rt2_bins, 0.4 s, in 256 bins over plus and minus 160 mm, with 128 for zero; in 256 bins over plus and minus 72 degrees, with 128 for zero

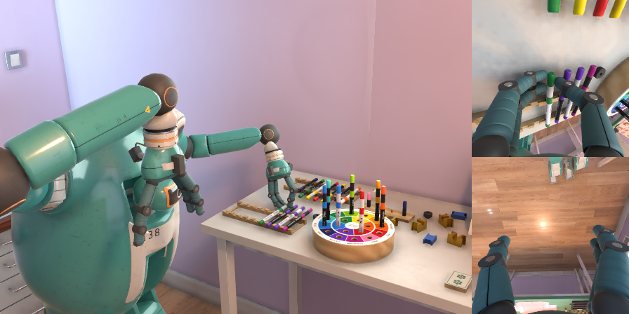R 303 -189 334, 0 0 -100, 18 98 -1, 126, tips 0 -75 146, 12 74 147, -12 74 147. L 218 589 24, 33 -24 -91, 91 -17 38, 9, tips 0 14 146, 12 -12 147, -12 -12 147. Base. Camera 829 -924 764, -44 84 -33, 89 45 -5

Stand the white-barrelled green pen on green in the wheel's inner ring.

0 128 128 128 128 128 128 0 128 128 128 128 128 128 128 128 128 128 128 132 128 128 128 255 128 124 127 128 130 127 128 131 127 128 128 128
